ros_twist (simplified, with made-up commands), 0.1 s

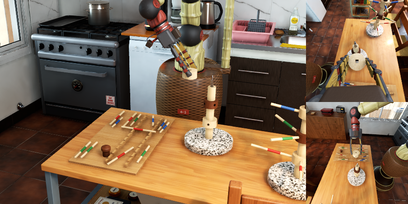R 619 79 324, 0 57 -82, 100 0 0, 57. Base. Camera 2093 287 795, -90 -21 -38, -23 97 0

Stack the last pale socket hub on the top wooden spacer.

twist: {linear: {x: -0.011, y: 0.188, z: 0.109}, angular: {x: 0.02, y: -0.06, z: -0.24}}
gripper: {position: 0.048}
cmd_vel: {linear: {x: 0.000, y: 0.000}, angular: {z: 0.00}}
